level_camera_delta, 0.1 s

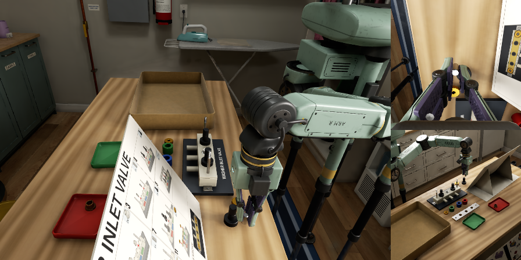R 126 432 370, 0 100 0, -100 0 -3, 9. Base. Camera 1383, 2 52 85, 100 -4 0

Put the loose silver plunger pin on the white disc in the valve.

R519474544500500500498
